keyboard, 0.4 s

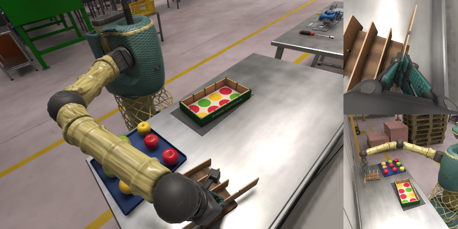R 55 539 188, 41 88 22, 47 0 -88, 2. Camera 599, -9 67 74, 99 14 0

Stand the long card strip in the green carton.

> d6 r61 w34 x2
